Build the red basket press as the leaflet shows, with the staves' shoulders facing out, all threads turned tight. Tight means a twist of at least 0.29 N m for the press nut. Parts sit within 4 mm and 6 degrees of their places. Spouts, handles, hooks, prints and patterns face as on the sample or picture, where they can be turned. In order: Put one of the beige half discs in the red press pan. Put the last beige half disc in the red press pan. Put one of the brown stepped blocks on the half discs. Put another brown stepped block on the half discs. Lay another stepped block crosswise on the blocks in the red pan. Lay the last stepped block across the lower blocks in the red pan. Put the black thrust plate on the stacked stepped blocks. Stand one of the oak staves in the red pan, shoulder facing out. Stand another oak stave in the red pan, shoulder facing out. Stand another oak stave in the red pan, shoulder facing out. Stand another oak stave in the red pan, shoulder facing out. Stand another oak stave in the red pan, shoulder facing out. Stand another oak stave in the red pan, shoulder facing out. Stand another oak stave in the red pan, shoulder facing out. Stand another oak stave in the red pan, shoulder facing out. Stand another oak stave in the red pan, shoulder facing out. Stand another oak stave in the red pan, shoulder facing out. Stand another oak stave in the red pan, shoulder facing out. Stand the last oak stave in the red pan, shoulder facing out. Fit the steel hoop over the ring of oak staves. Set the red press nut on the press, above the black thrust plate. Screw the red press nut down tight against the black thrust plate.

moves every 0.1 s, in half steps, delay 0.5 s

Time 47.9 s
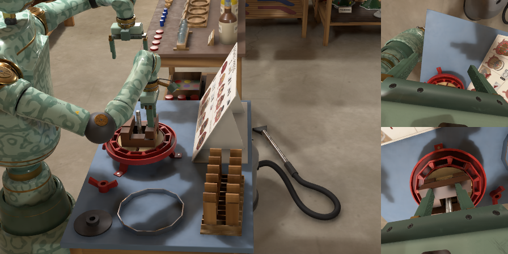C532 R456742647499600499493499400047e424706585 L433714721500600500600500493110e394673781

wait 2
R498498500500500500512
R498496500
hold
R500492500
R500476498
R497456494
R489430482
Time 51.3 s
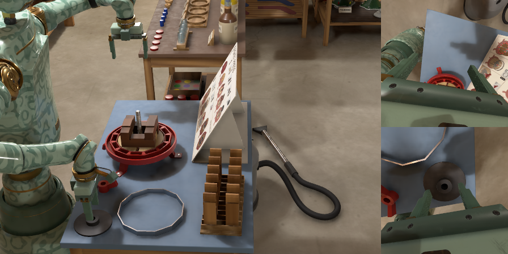C532 R415765560499600499493499400059e363681519 L433714721500600500600500493110e394673781

R492528503
R492538503
R496538501
R498532500
R498522500
R500510500
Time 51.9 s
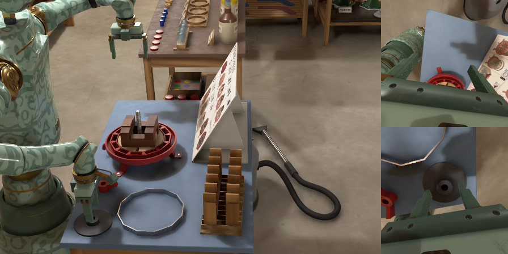C532 R414767560499600499493499400059e363682519 L433714721500600500600500493110e394673781

R500504500500500498460
R500502500500500498460
R500502498498500500460
R500502498498500500490
R500500500500500500490
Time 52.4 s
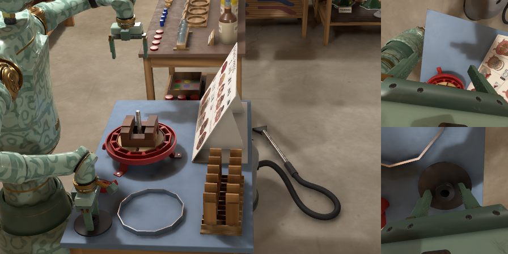C532 R413775561499600499493499400059e364687520 L433714721500600500600500493110e394673781

R500484500500500500490
R501462508
R511436531
R520418560
R530416584
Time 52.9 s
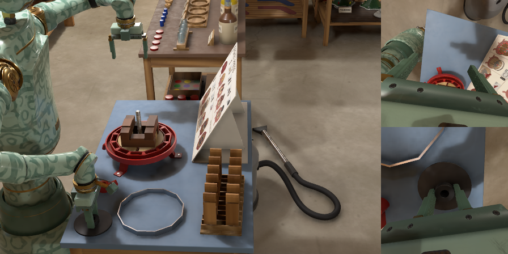C532 R413775561500600499493499400040e364687520 L433714721500600500600500493110e394673781

R536422599
R538426609
R540426611
R541426613
R541426613
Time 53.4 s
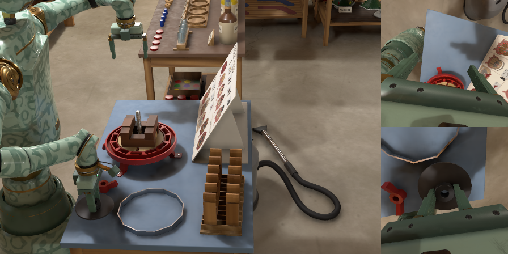C532 R416762569500600499493499400040e365687520 L433714721500600500600500493110e394673781

R538426611
R538426609
R538426609
R536426610
R538430611502498500500
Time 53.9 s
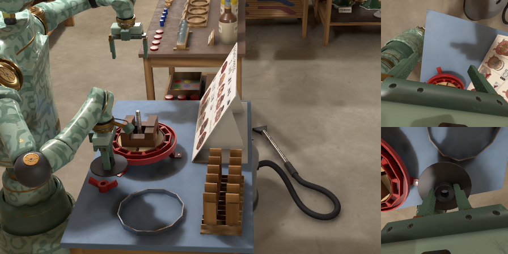C532 R427744596500600498493498400040e389703533 L433714721500600500600500493110e394673781

R538440609
R535472602502500500500
R530506586
R522524559
R511524533502500500500e503532534
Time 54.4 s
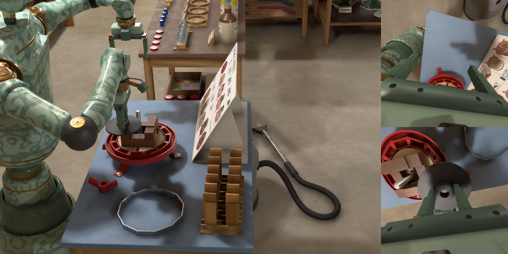C532 R437726625500600498493498400040e418691555 L433714721500600500600500493110e394673781

R504514514e500526514
Re498512502
hold
hold
hold
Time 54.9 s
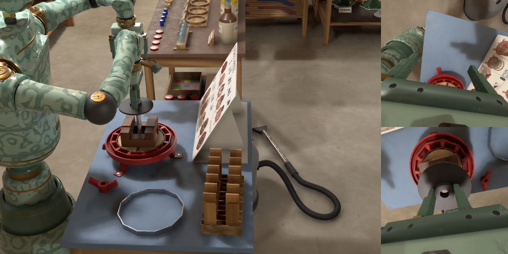C532 R445724646500600498493498400040e428685578 L433714721500600500600500493110e394673781

hold
R498506500
R498514500500500498500
R498520500
R500522500
R500528500
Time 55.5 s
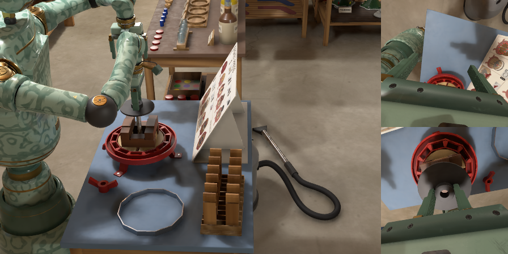C532 R445726647500600498493498400040e428689580 L433714721500600500600500493110e394673781

R498532500
R498532500
R498528500
R500520500
R500512500
